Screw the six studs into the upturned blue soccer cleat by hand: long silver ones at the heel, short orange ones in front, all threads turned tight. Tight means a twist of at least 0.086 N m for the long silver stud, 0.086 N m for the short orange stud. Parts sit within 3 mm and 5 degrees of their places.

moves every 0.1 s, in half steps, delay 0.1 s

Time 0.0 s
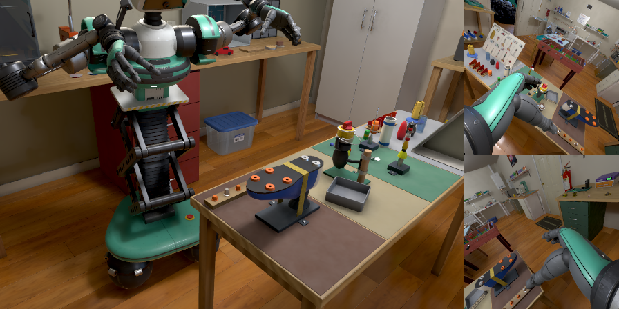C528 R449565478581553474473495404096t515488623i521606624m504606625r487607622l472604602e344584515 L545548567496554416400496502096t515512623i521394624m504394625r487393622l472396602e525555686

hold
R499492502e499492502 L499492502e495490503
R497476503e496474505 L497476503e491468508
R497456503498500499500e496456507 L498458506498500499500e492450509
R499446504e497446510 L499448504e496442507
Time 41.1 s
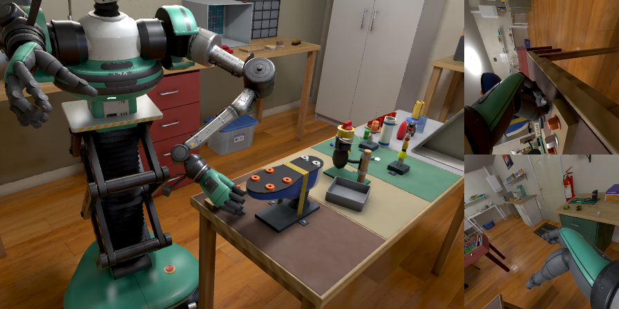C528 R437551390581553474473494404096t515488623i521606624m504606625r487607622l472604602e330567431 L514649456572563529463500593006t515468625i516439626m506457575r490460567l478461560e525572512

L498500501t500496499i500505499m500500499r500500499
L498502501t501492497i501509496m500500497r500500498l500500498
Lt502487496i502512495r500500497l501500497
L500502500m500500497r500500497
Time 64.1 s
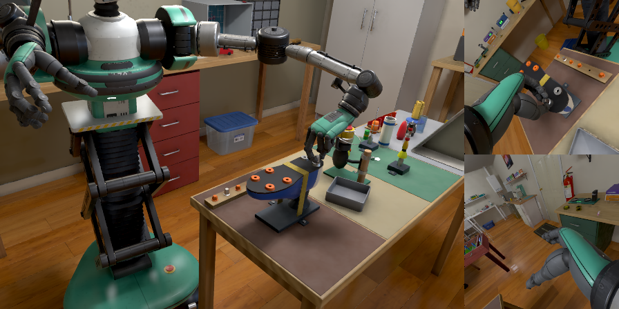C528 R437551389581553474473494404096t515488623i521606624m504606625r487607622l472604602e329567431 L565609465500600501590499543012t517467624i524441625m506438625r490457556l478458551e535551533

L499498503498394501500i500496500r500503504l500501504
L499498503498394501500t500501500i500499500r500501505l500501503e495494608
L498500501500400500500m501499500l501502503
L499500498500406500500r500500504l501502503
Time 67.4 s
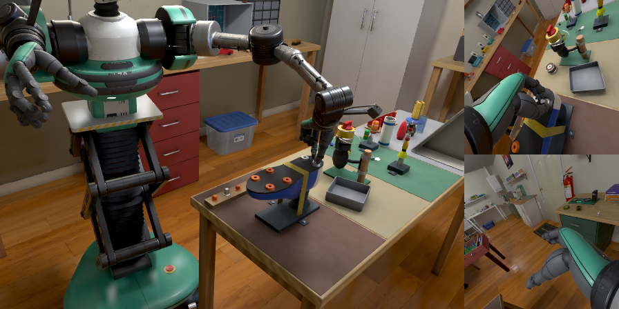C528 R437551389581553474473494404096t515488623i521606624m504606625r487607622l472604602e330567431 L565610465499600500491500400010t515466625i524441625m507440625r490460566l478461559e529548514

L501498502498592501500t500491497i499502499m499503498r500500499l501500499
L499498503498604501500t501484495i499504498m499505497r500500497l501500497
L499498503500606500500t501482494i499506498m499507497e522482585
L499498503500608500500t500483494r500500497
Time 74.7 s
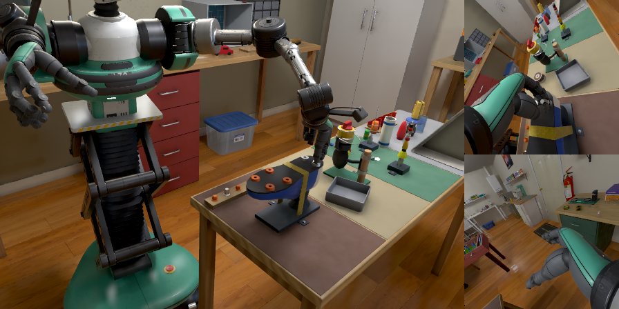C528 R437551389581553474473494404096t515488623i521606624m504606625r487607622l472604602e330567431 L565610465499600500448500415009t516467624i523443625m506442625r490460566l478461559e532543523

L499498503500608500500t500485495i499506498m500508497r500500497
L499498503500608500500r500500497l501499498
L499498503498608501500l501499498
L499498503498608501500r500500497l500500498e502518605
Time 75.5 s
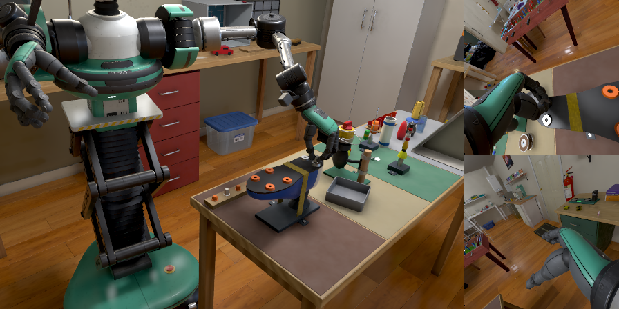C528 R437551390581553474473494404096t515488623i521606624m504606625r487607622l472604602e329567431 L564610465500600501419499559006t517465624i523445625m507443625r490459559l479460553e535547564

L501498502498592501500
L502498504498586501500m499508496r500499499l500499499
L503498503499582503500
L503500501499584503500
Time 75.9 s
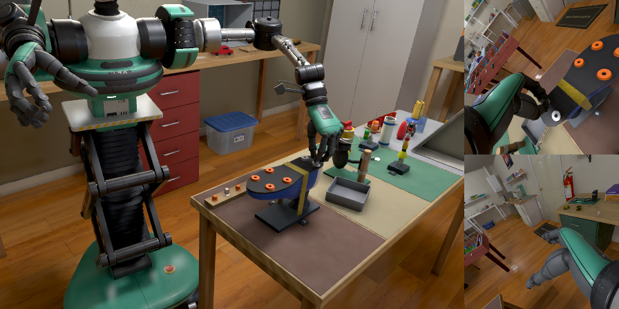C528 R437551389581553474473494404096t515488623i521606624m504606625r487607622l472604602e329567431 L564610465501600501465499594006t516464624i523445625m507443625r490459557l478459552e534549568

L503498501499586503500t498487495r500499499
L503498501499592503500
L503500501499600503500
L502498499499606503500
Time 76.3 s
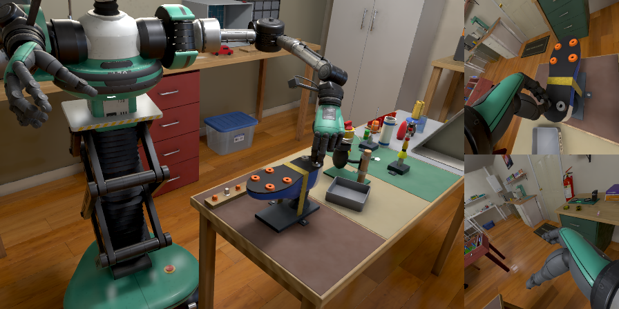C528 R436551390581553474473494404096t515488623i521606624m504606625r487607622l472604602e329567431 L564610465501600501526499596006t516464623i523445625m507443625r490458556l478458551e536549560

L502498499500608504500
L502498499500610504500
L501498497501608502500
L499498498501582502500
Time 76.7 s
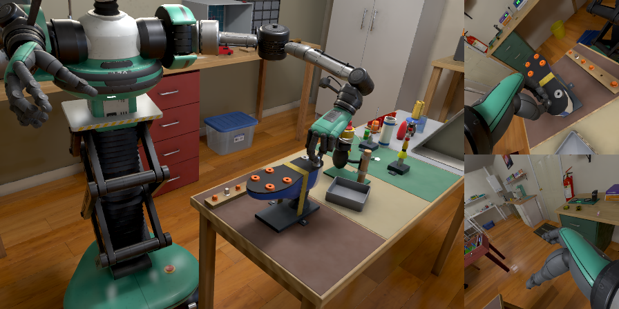C528 R437551390581553474473494404096t515488623i521606624m504606625r487607622l472604602e329567431 L565610465500600500591500542006t516464623i523445625m507442625r490458556l478458551e535552531

L499498498501540502500
hold
hold
Lt498488496r499499500
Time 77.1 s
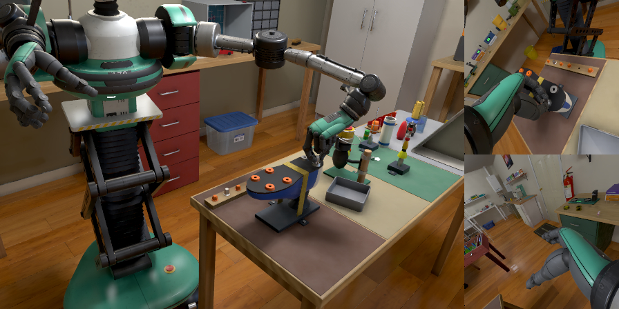C528 R437551389581553474473494404096t515488623i521606624m504606625r487607622l472604602e329567431 L565610465500600500599500516006t516464623i523445625m507442625r490458556l478458551e533553523

Lt499494498i500503499m500504498
L499496498500494500500t500501500i500499500m500499500r500501500
L499496498500488500500r501501500
L499496498500480500500t500501500i500498500m500498500e511490524
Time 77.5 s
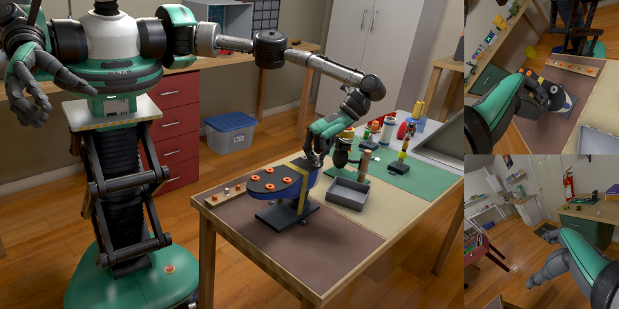C528 R437551390581553474473494404096t515488623i521606624m504606625r487607622l472604602e329567431 L565610465500600500599500517007t516465624i524444625m507442625r490457556l478458551e533553524

L499496498500462500500t500502500i500498500m500498500
L500498500500440500500t500503500i500497500m500497500
L500498500500418500500t500504500i500496500m500497500
L499500503500402500500t500502500i499496500e510490617
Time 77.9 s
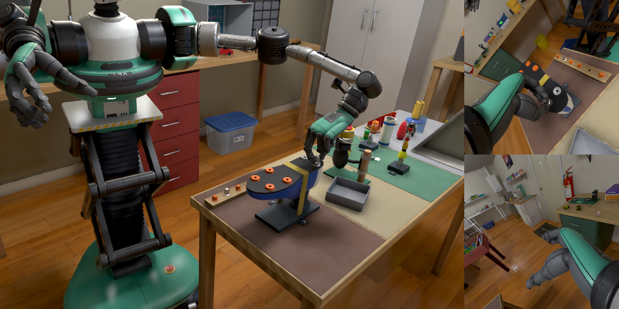C528 R437551389581553474473494404096t515488623i521606624m504606625r487607622l472604602e330568431 L565610465500600500590500543013t516468624i524441625m507439625r491458556l478458551e536551534

L499498503500394500500t499500500m500498500
L498498501498394501500t499500500i500497500m500498500r500502503l500501504
L500498500497400499500r499501506l500501503
L500500500499406498500t500501500r499501505l501502506
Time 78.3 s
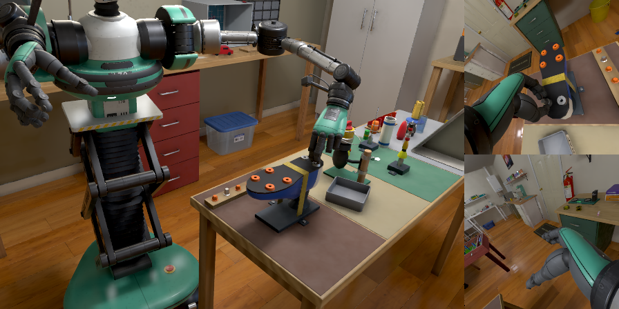C528 R437551390581553474473494404096t515488623i521606624m504606625r487607622l472604602e329567431 L564610465499600501531499595018t515470624i523437625m507436625r491459558l478459553e536550561

L499500498500412500500
L499498498500414500500r500500502l500500503
L500498500500414500500r500500502l500500502
L500498500499410498500r500500502l500500502
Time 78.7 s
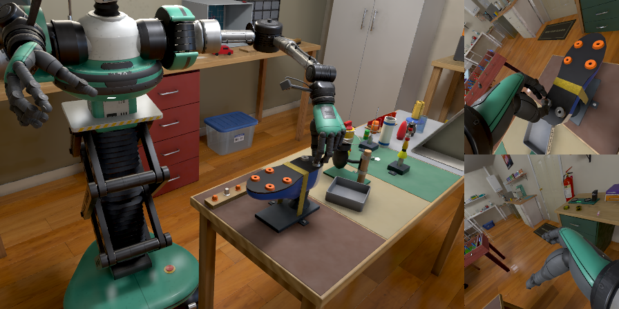C528 R437551390581553474473494404096t515488623i521606624m504606625r487607622l472604602e329567431 L564610465499600501469499595020t515470624i523436625m507436625r490460562l478460558e534551568

L500500500499408498500r500500502e508488483
L502500499500402500500r500500502
L504498498502396499500r500500502
L502500499502392499500
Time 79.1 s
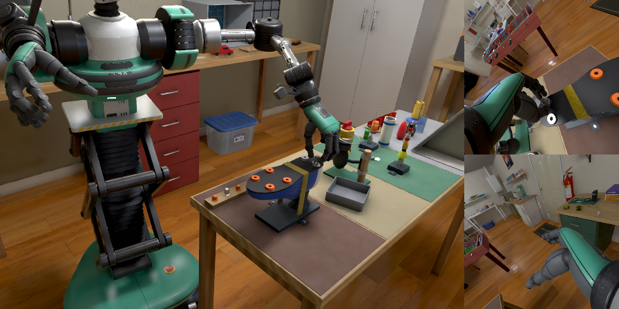C528 R437551390581553474473494404096t515488623i521606624m504606625r487607622l472604602e330567431 L564609465499600499416499555020t515470624i523436625m507436625r490460565l478461559e535548561

L502500499502392499500e509476405
L502502499504392500500
L502498499504392500500
L499502503504392500500e490494399
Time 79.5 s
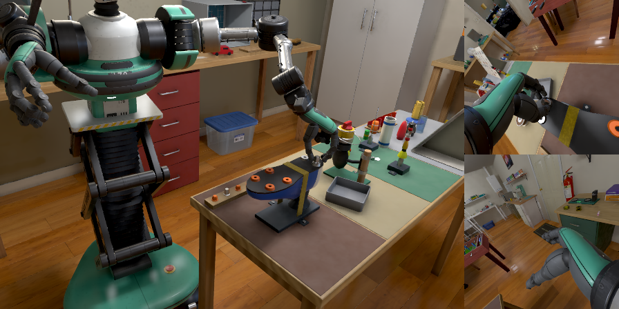C528 R437551390581553474473494404096t515488623i521606624m504606625r487607622l472604602e329567431 L565609465499600499402499482020t515470624i523436625m507435625r490460566l478461559e536545542

L499500503503392501500
L500500500503392501500
L500500500503392501500
L498502501503392501500e471512419
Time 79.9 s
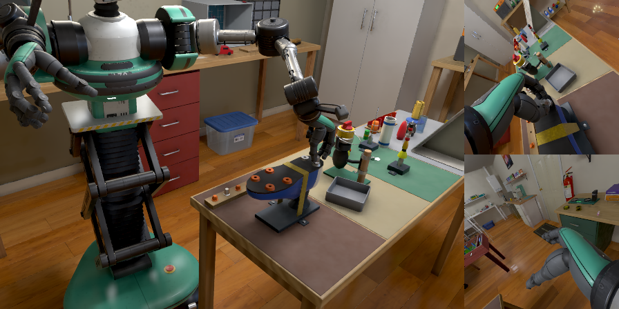C528 R437551389581553474473494404096t515488623i521606624m504606625r487607622l472604602e330568431 L565609465500600499435499424020t515470624i523436625m507435625r490460566l478461559e534546528

L498502501503396501500e466506423
L500498500502428499500
hold
L499500503500494500500
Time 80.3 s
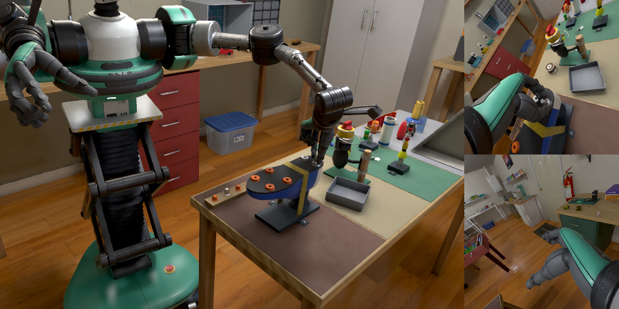C528 R437551389581553474473494404096t515488623i521606624m504606625r487607622l472604602e330567431 L565610465499600501500501400020t515470624i523436625m507435625r490460566l478461559e528548513

hold
hold
L502500499500504500500m500501500
L502500499500506500500t500497500i500503500m500505500
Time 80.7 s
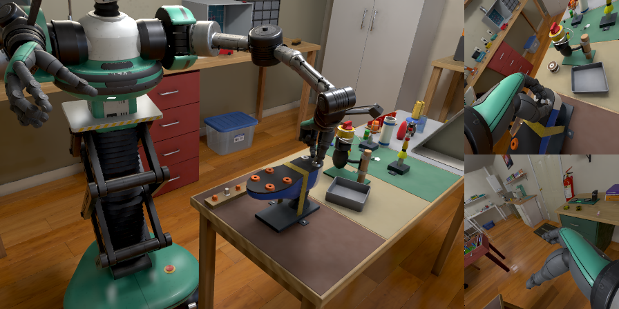C528 R437551390581553474473494404096t515488623i521606624m504606625r487607622l472604602e330567431 L565610465499600500500500400020t515470624i523436625m507436625r490460566l478461559e528549513

L500498500499508498500
L500498500499510498500t500497501i500503501m500505500
L501500502500526500500t500498501i500503501m500504500
L500500500501548502500t499497500i500504500m499500500e510480531
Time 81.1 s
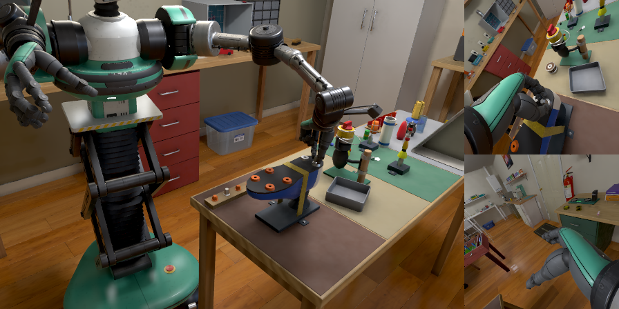C528 R437551390581553474473494404096t515488623i521606624m504606625r487607622l472604602e330567431 L565610465500600500495500400014t516468624i523439625m507440625r490460566l478461559e529548514

L500500500498576501500t499495500i500505500
L500498500498596501500t500494498i500503498m499503498r500500499
L499498503500606500500t501489496i499505498m500507497r500500497l501500498e523474578
L499500503500608500500t501484494i499506497m500509496
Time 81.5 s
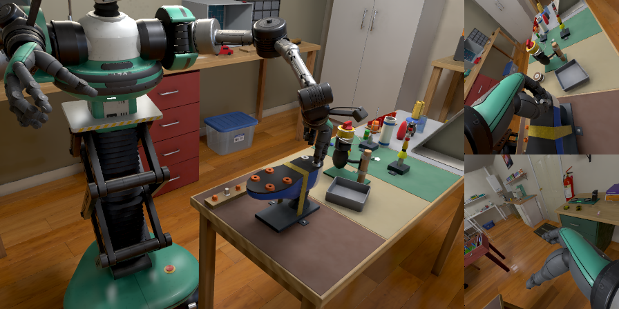C528 R437551389581553474473494404096t515488623i521606624m504606625r487607622l472604602e330567431 L565610464499600500448499415009t516465625i523443625m506441625r490460566l478461559e532544523

L499500503500608500500i499505498m500507497r500500497l501500497
L499498503500608500500r500500497
L500498504498608501500m500507498l501500498e510510601
L502498504498608501500r500500497l500500498
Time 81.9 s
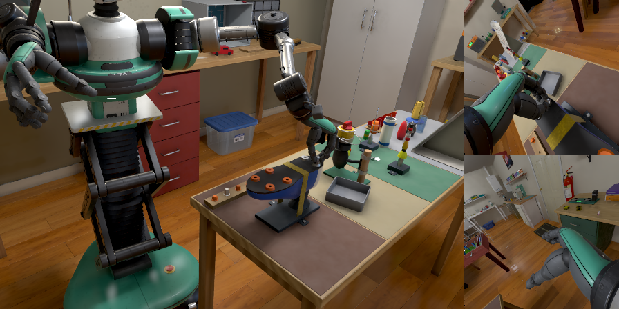C528 R437551389581553474473494404096t515488623i521606624m504606625r487607622l472604602e329567431 L564610464499600501401500486005t517464624i523445624m506443624r490460562l479461556e536543547

L502498504498608501500t499485494l500500498
L502500504498608501500
L502498504498602501500m499508496r500499497l500499498
L502498504498598501500t498486495l500499498
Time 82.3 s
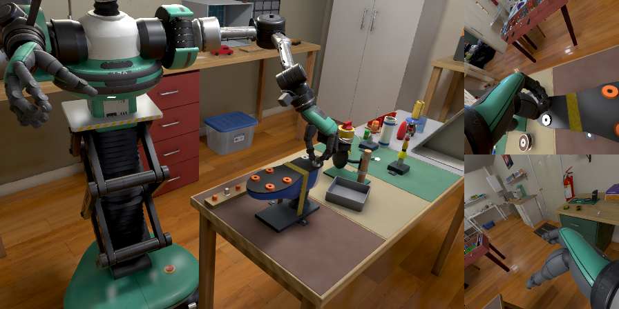C528 R437551390581553474473494404096t515488623i521606624m504606625r487607622l472604602e329567431 L564610465499600501419499559005t517464624i523444624m507442625r490460559l479460554e535548564

L503498503498592501500
L503498503498586501500
L505498502498582501500t498486495r500499499l500499499
L505500502498584501500
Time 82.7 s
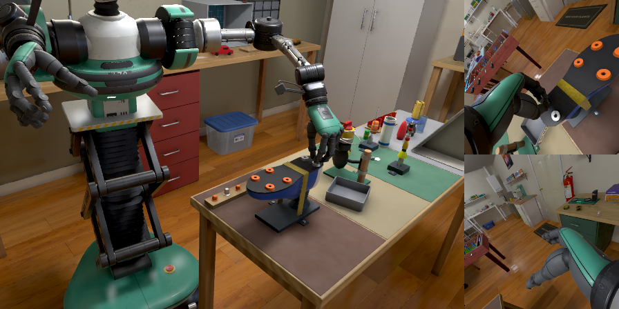C528 R437551390581553474473494404096t515488623i521606624m504606625r487607622l472604602e329567431 L564610465500600501465499594005t517464624i523444624m506442625r490459557l479460552e534549567

L504498500499586503500
L504498500499592503500t497486495r499499499
L504498500499600503500
L504498498499606503500e509498396
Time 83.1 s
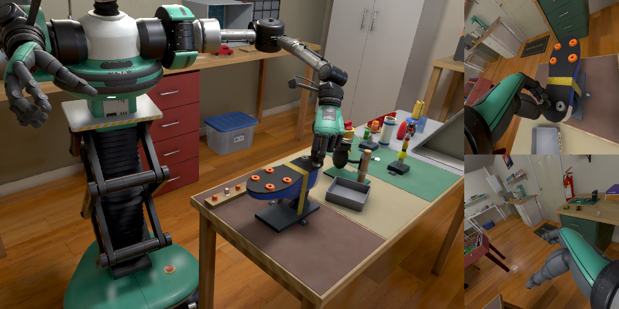C528 R437551390581553474473494404096t515488623i521606624m504606625r487607622l472604602e329567431 L564610465500600501535499594005t517464624i523444624m506442625r490458556l478459551e536550556

L504498498499610503500
L504498498498610501500
L503498497499608503500
L500498496501582502500
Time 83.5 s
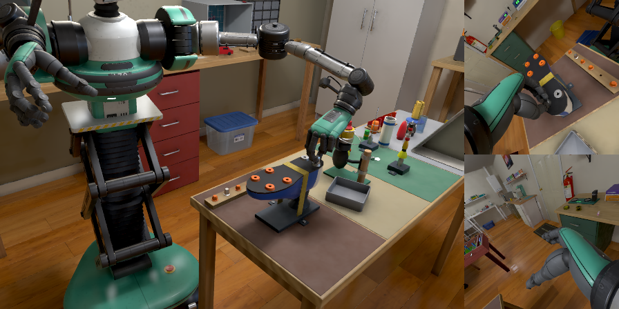C528 R437551390581553474473494404096t515488623i521606624m504606625r487607622l472604602e330568430 L565610466500600500591500542005t517463624i523444624m506442625r490458556l478458551e535552531

L498498496501540502500
hold
hold
Lt497487495i499504499r500499500
